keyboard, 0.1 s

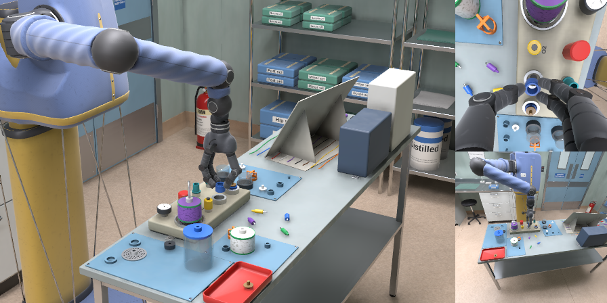R -24 980 2125, 1 100 0, -87 1 49, 22, tips 0 -22 176, 15 22 178, -15 21 178. Base. Camera 1052, 0 38 92, 100 0 0

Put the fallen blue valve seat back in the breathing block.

> f1 x15
